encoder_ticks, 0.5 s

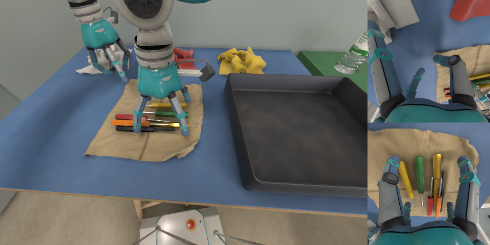R joints 75 17 -88 88 75 -74 -35, 379 0 33, -2 0 -100, -53 85 1, 126, tips 0 -73 123, 73 0 123, 0 73 123, -73 0 123. L joints 72 24 -77 53 -94 72 -24, 565 130 46, -1 -9 -100, 42 -90 8, 28, tips 0 21 123, 96 0 109, 0 -21 123, -96 0 109. Torso joints 491. Base. Head -9 52. Camera 151 -11 278, 61 -9 -79, -15 -99 0
2898,2241,1046,3049,2906,1202,1655,126,0,-73,123,73,0,123,0,73,123,-73,0,123,2869,2326,1176,2651,977,2871,1773,28,0,21,123,96,0,109,0,-21,123,-96,0,109,491,0,0,2048,1950,2636

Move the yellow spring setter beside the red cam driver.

2890,2235,1040,3036,2899,1210,1650,126,0,-73,123,73,0,123,0,73,123,-73,0,123,2869,2326,1176,2651,977,2871,1773,28,0,21,123,96,0,109,0,-21,123,-96,0,109,491,0,0,2048,1950,2636
